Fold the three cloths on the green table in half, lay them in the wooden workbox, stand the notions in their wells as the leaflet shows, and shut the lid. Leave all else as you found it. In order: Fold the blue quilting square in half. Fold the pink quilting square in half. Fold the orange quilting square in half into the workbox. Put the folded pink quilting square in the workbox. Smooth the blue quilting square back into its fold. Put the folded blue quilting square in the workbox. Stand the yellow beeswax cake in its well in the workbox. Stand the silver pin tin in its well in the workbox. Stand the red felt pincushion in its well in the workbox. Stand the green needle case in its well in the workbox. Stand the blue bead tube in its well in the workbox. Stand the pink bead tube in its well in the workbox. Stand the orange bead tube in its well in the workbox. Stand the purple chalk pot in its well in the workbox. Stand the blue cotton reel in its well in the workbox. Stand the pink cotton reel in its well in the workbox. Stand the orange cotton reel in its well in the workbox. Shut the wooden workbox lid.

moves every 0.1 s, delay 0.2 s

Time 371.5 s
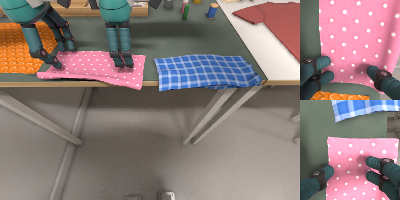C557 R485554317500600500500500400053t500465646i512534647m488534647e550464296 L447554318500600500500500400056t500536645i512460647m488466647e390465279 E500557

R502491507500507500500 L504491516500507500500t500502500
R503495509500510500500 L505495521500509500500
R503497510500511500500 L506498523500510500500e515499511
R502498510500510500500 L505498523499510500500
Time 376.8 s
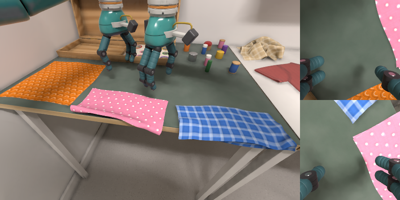C542 R507548330500600500436500423072t500455646i512544647m488544647e561464285 L477548355500600500436500424072t500545645i512456646m488456647e435502295 E510542

B513498531
B518497545
B523497557
B527497566
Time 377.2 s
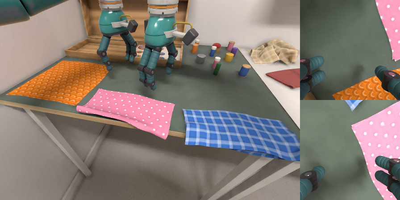C542 R503548331500600500438500422072t500455646i512544647m488544647e559464285 L472548355500600500437500422072t500545645i512456646m488456647e433502294 E510542

B529497571
B530497574
B529497573
B527497569
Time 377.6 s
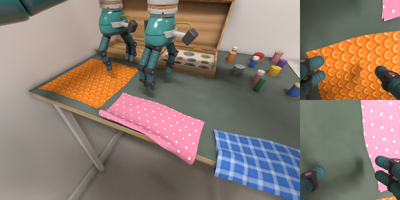C542 R503549331500600500438500421072t500455646i512544647m488544647e560465284 L472550355500600500438500421072t500545645i512456646m488456647e434503293 E510542

B525497561
B521498551
B516498539
B510499525
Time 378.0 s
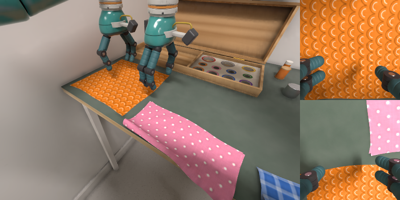C542 R505553327500600500438500422072t500455646i512544647m488544647e561468281 L474553352500600500437500422072t500545645i512456646m488456647e435507290 E510542

B504499511
hold
hold
hold
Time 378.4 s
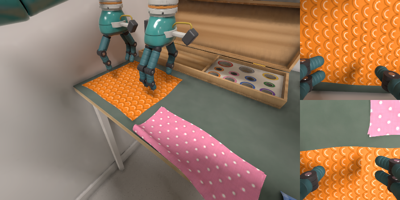C543 R507551331500600500437500422072t500455646i512544647m488544647e561467286 L476552355500600500437500423072t500545645i512456646m488456647e435505294 E510542

hold
R498503501 L498503502
R497506502 L497505504
R495509503 L496507505
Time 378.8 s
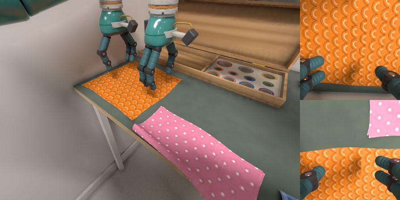C543 R507551331500600500437500422072t500455646i512544647m488544647e561467287 L476552356500600500437500423072t500545645i512456646m488456647e435505294 E510542

R495510504 L496508506
R495510504 L495510507
R494510504 L494511508
R494511504 L494512508
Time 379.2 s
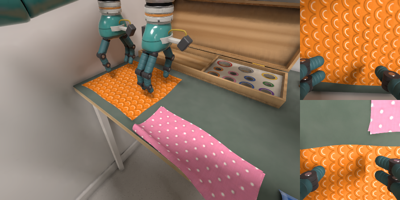C543 R505555332500600500437500422072t500455646i512544647m488544647e558470286 L475555358500600500437500423072t500545645i512456646m488456647e436505295 E510542

R495512503 L495512507
R497512503 L497511504
R498512502 L498511503501499500500
R499511500 L499510501
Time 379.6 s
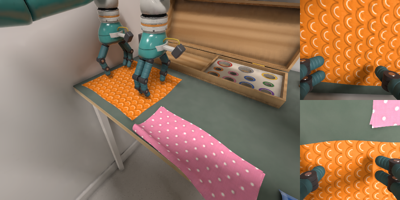C543 R503560334500600499437500422072t500455646i512544647m488544647e554474286 L472560361500600500437500423072t500545645i512456646m488456647e437504295 E510542

R500509500 L500509500500500500500
R500504501 L500505500
hold
hold
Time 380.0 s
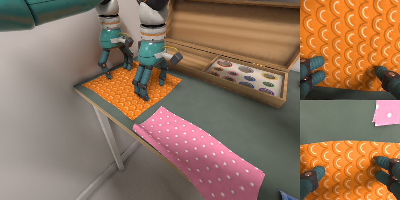C543 R502564334500600500437500422072t500455646i512544647m488544647e552478285 L472563362500600500437500422071t500545645i512456646m488457646e438505295 E510542

Rt500504500i500496500m500496500 Lt500496500i500505500m500504500
R500501500t500505500i500495500m500495500 Lt500495500m500505500
Rt500505500i500495500m500495500 Lt500495500i500505500m500505500
R501501501501500500500t500505500i500495500m500495500 Lt500495500i500505500m500505500
Rt500505500i500495500m500495500 Lt500495500i500505500
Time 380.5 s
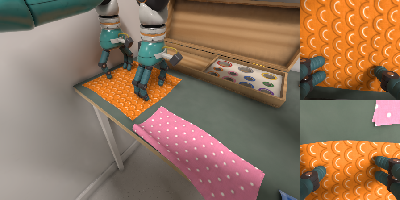C543 R502564334500600499437499422068t500458646i512542647m488543646e551478285 L472564362501600501437501422067t500542645i512457646m488458646e438505295 E510542

Rt500505500m500495500 Lt500495500m500505500
Rt500505500i500495500m500495500 Lt500495500i500505500m500505500
Rt500505500m500495500 Lt500495500m500505500
Rt500505500m500495500 Lt500495500i500505500m500501500
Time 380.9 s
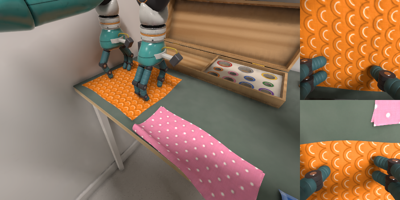C543 R502564334499600500437499422060t500464646i512542647m488539646e552478285 L472564362501600501437501422061t500537646i512459646m488459646e438505295 E510542

Rt500505500i500495500m500495500 Lt500495500
Rt500505500i500499500m500495500 Lt500495500i500505501
Rt500505500m500495500 Lt500495500
Rt500505500i500501500m500495500 Lt500495500i500500501
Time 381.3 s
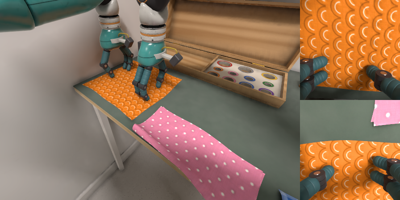C543 R502564333499600500437499422052t500470646i512540647m488537647e552478285 L472564362501600501437501422054t500532646i512461646m488460646e438505295 E510542

Rt500505500m500499500 Lt500495500
Rt500505500 Lt500495500
Rt500505500 Lt500495500
Rt500505500m500499500 Lt500495500
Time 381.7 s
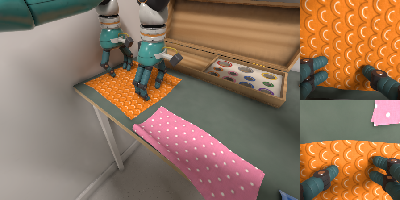C543 R502564334499600500437499422045t500476646i512540647m488536647e552478285 L472563362501600501437501422049t500526646i512460647m488460646e438505295 E510542

Rt500505500m500499500 Lt500495500
Rt500505500 Lt500494500
Rt500505500 Lt500494500
Rt500505500m500499500 Lt500494500
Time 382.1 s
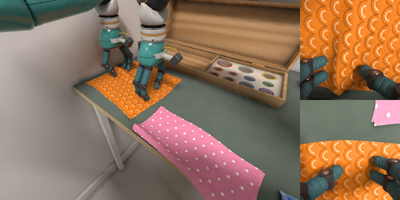C543 R502564334499600500437499422040t500482646i512541647m488537647e552478285 L472563362501600501437501422044t500521646i512460647m488460646e438505295 E510542

Rt500505500 Lt500498499i500500499
Rt500505500 Lt500494497i500504499m500504500
Rt500505500 Lt500490496i500508499m500508500
Rt500505500 Lt500488495i500510499m500509499
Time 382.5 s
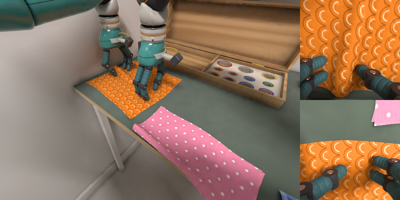C543 R502564334499600500437500422034t500488646i512541647m488537647e552478285 L472563362500600500437500422042t500518646i512459647m488460646e438505295 E510542

Rt500505500m500499500 Lm500508499
Rt500506500m500499500 Lt500494498i500507499m500509499
Rt500506499 Li500506500
Rt500505498i500496500m500496500 Lt500497500i500506500m500505500
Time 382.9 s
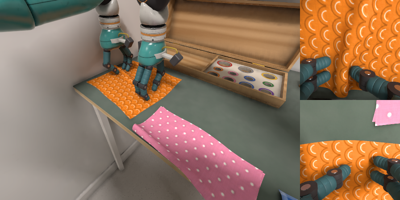C543 R502564334499600500437500422030t500493646i512541647m488537647e552478285 L472564362500600501437501422024t500507641i512466646m488466646e438505295 E510542

Rt500508495i500492499m500492499 Lt500497500i500506500m500505500
Rt500510495i500489499m500490499 Lt500497500
Rm500491499 Lt500497500i500507500m500504500
Rt500496503i500496500m500496500 Lt500497500
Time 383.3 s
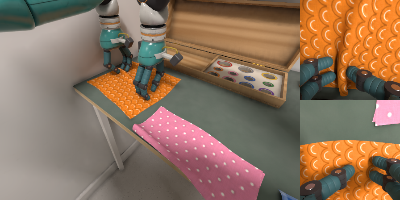C543 R502564334500600500437500422021t500499644i512538646m488535646e552478285 L472564362500600500437501422015t500503641i512468646m488473645e438505295 E510542

Ri500496501m500496501 Lt500497500i500507499m500503499
Ri500496501 Lt500497500i500507499m500503499
Rm500496501 Lt500497500i500507499m500503500
Ri500495500m500495500 Lm500503500
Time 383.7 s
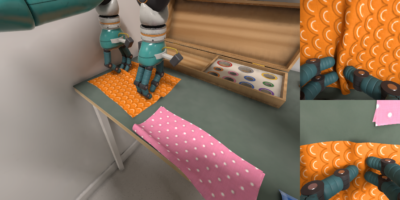C543 R502564334500600500437500422011t500501644i512531646m488528646e552478285 L472564362501600500437501422008t500499641i512472646m488476645e438505295 E510542

Ri500495500m500494500 Lt500497500i500506500m500503500
Ri500495500 Li500506499m500504499
Ri500495500m500499500 Lt500497499
Ri500495500 Lt500497499i500506499m500503499
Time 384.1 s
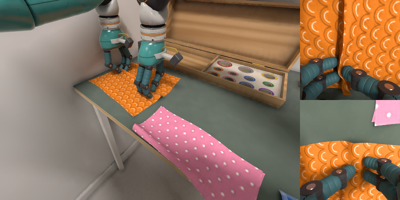C543 R502564334499600500437500422010t500499645i512526647m488526647e552478285 L472564362500600500437500422002t500496641i512475645m488479645e438505295 E510542

Ri500495500
Ri500495500 Lm500502500
Ri500495500 Lt500498500i500504500m500503500
Ri500495500
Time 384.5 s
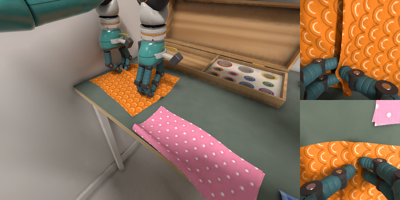C543 R502564334499600500437500422008t500499645i512520647m488527647e552478285 L472564362500600500437500422000t500494641i512479645m488481644e438505295 E510542

Ri500495500 Lt500497499
Ri500494500 Li500505499m500504499
Ri500494500
Ri500494500
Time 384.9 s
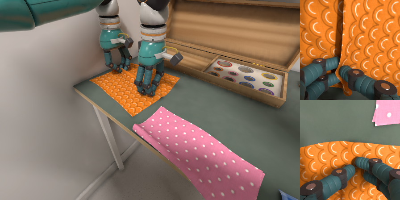C543 R502564334499600500437500422005t500499645i512515647m488527647e552478285 L472564362500600500437500422000t500493641i512479645m488481645e438505295 E510542

Ri500494500
R501501501t500485500i500505499m500486499
R501498501t500480500i500515499m500494499
R501495501t500477500i500522499m500504499
